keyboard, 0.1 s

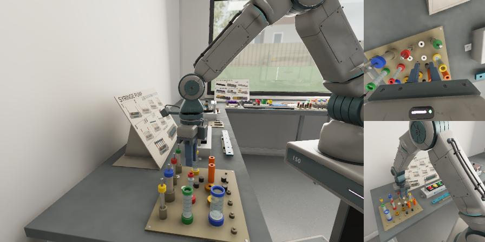R 28 258 488, 1 100 1, 37 -1 93, 25. Camera 338, 0 26 96, 100 1 0

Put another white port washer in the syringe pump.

> f7
